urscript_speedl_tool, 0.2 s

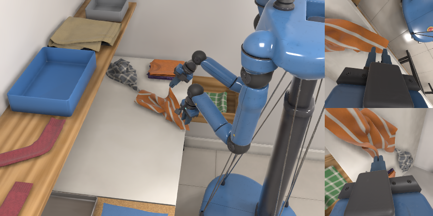R 75 1208 1758, -59 81 8, -80 -59 11, 2. L 141 1269 1531, -14 96 24, 49 27 -83, 20. Base. Camera 2083, 1 62 79, 100 -2 0

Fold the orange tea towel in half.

speedl(in_tool([-0.031, 0.058, 0.042, 0.00, 0.01, -0.02]), a=5) # right
rq_move(255) # right
speedl(in_tool([-0.036, -0.066, 0.021, 0.00, 0.00, 0.00]), a=5) # left
rq_move(201) # left
set_base([-0.072, 0.020, -0.01])
